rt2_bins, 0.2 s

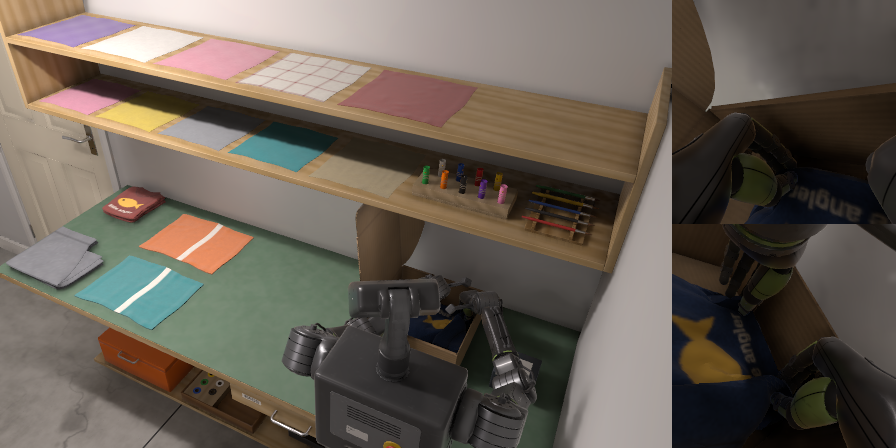R 672 -16 47, 16 -2 -99, 81 57 12, 1, tips 17 42 123, 21 58 126, 4 58 125, -13 52 122, -28 54 109. L 686 115 49, 18 -2 -98, -78 -61 -13, 0, tips 15 -39 124, 21 -53 126, 4 -53 126, -13 -47 122, -28 -49 109. Base. Camera -732 -258 1384, 72 37 -58, 46 -89 0

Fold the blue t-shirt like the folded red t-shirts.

0 128 128 128 128 128 128 255 128 128 128 128 128 128 128 128 128 128 128 128 128 128 128 128 128 128 128 128 128 255 128 128 128 128 128 128 128 128 128 128 128 128 128 128 128 128 128 128
